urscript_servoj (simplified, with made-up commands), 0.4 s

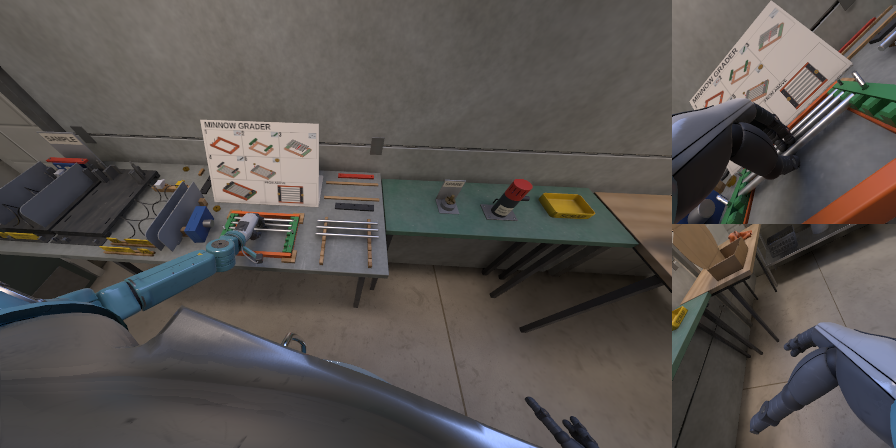R joints -30 73 -52 123 -45 -73 -136, 212 -399 922, 84 22 -49, 0 -91 -42, 96, tips 15 -12 123, 21 106 124, 4 106 125. L joints -1 46 -27 84 -39 -27 95, 461 433 871, 43 12 -90, -87 -21 -44, 15, tips 15 -32 124, 24 -62 125, 7 -62 125. Torso joints 462. Base. Head 18 52. Camera 98 24 1511, 58 19 -79, 32 -95 0
right: servoj([-0.5191, 1.2697, -0.9103, 2.1465, -0.7807, -1.2716, -2.3668])
right: rq_move(0)
right: set_thumb([0.015, -0.012, 0.123])
right: set_index([0.021, 0.106, 0.124])
right: set_middle([0.004, 0.106, 0.125])
left: servoj([-0.0178, 0.8013, -0.4724, 1.4704, -0.6844, -0.4701, 1.6584])
left: rq_move(215)
left: set_thumb([0.015, -0.032, 0.124])
left: set_index([0.024, -0.062, 0.125])
left: set_middle([0.007, -0.062, 0.125])
set_torso([0.462])
set_base([0.000, 0.000, 0.0000])
set_head([0.3228, 0.9093])

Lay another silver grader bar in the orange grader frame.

right: servoj([-0.5205, 1.2743, -0.9096, 2.1518, -0.7795, -1.2739, -2.3660])
left: servoj([-0.0083, 0.8994, -0.5241, 1.6182, -0.5494, -0.5792, 1.6104])
left: rq_move(208)
left: set_thumb([0.015, -0.031, 0.124])
left: set_index([0.024, -0.063, 0.126])
left: set_middle([0.007, -0.063, 0.125])
set_torso([0.460])
set_base([0.000, 0.000, 0.0001])
set_head([0.3208, 0.9091])
